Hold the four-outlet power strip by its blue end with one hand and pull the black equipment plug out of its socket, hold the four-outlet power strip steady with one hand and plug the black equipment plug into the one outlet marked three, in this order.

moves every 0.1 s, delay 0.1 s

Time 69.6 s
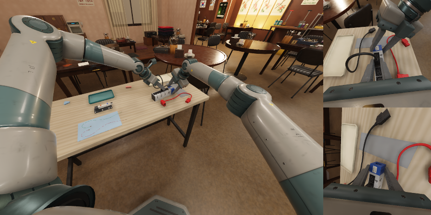C542 R514616427467586540550551430056e571560323 L499607418554575538558500418021e404519344

L500528500
R504519496 L500528500
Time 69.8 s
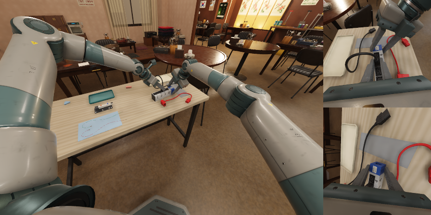C542 R514617427467586540550551430056e571561324 L499608418555574539558500418021e404520345

R504517496 L500524499
R504514496 L500517500
R504511497 L500509499
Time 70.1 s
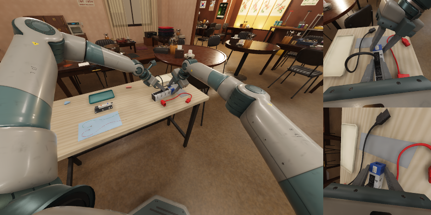C542 R514617428468586540550551430056e570561324 L499608419555574539558500418021e405520345

L500503499
L500498499
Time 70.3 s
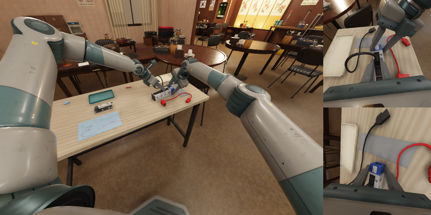C542 R514616427468586539550551430055e570560323 L499608418555574538558500418021e404520344

L500496499
R505511496 L501495499
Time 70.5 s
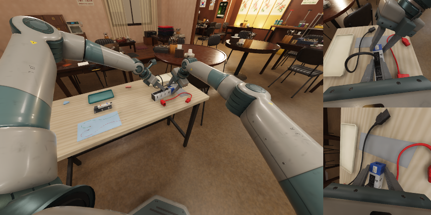C543 R513616426468586539550550429055e570559322 L499608417554575538558500418021e404519343

hold
hold
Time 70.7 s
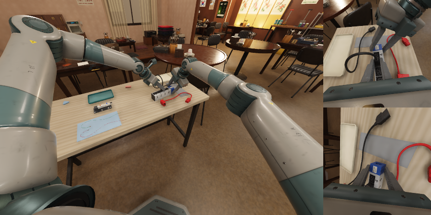C543 R513616426468587538550550429055e570559322 L499608417553576537558500418021e404519343

hold
R504505497499500499500 L500498499
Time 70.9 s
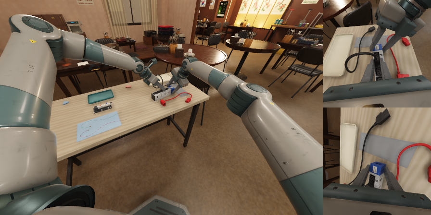C543 R513616425468587538550550429055e571559322 L499608417553576537558499418021e404518343

R503499498500500500522 L500500499501500500525
R503497498 L500501499
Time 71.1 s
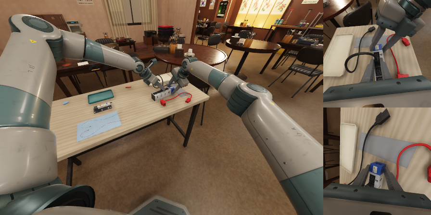C543 R514616425468587538550550429054e571559322 L499608417553576537558500418021e404518343

R502497498501500500524 L499501500500500500528
R501491497 L498497496500500500500
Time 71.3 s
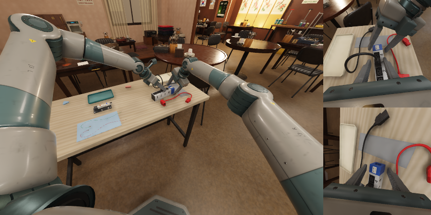C543 R514616425468587538550550429078e571559321 L499608417553576537558500418049e404518342

R502486495500499500507 L494490493500500500512
R505472492 L486477488e486487489
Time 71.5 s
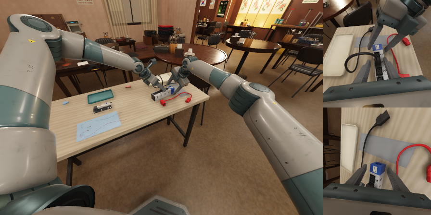C543 R514615425468586539550550429078e572558321 L498608416553576537558500418049e404518342

R508459489500500500506 L479466483500500500506e477484483
R510451487 L476458481e471483479
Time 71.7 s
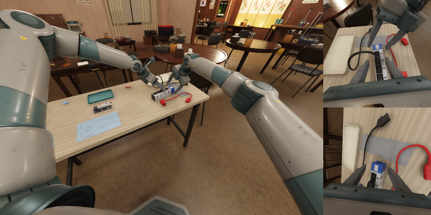C543 R514611424468587538550550429085e573556321 L496605415553576537558500418061e402516340

R511451485500500500504 L477457481500500500503e471487479
R510459487 L482463485e477492483
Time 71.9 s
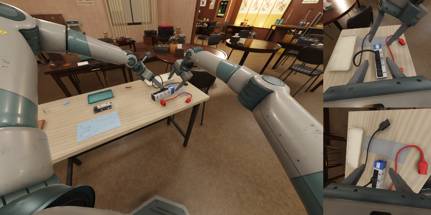C543 R516603422468587539550550429091e577552320 L492598412553576538558500418067e396512336

R508470489 L487472488e483495487
R506482494 L492483493e491499494
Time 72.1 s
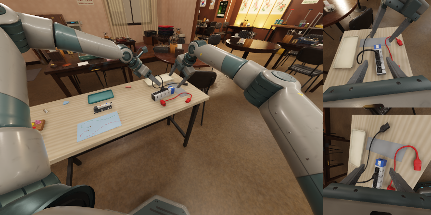C543 R518593420468587539550550429095e580547320 L488589409553576538558500419070e391509332

L497492496e497501499
R501497498 Le500503502
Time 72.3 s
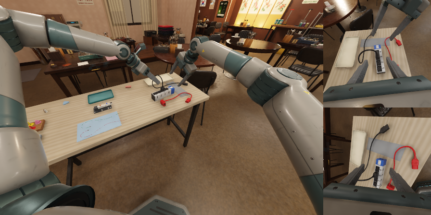C543 R519591419468587538550550429095e582545319 L486587408553576538558500418070e389508330

hold
hold
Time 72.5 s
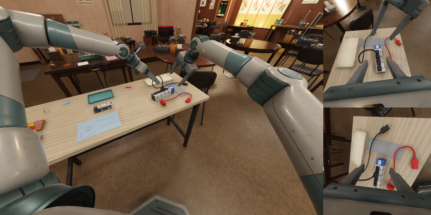C543 R519591419468587538550550429095e582545319 L486587408553576537558500418070e388508330

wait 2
L501498498
L501498497
hold
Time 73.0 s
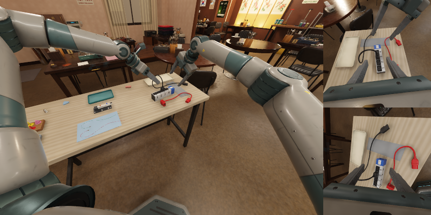C543 R519591419468587538550550429095e582545319 L486586408553576537558500418070e388508330

hold
hold
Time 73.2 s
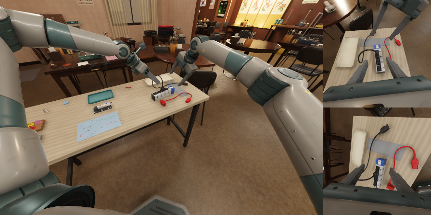C543 R519591419468587538550550429095e582545319 L486586407553576537558500418070e388508329

hold
hold
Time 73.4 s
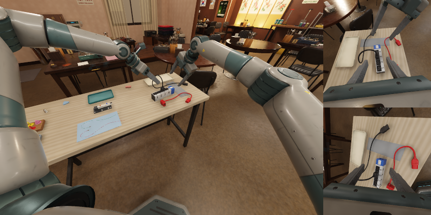C543 R519591419468587538550550429095e582545319 L486586407553576537558500418070e388508329

hold
hold
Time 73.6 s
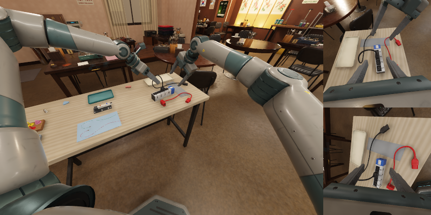C543 R519591419468587538550550429095e582545319 L486586407553576537558500418070e388508329

hold
hold
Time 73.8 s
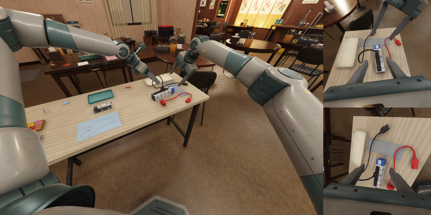C543 R519591419468587538550550429095e582545319 L486586407553576537558500418070e388508329

done
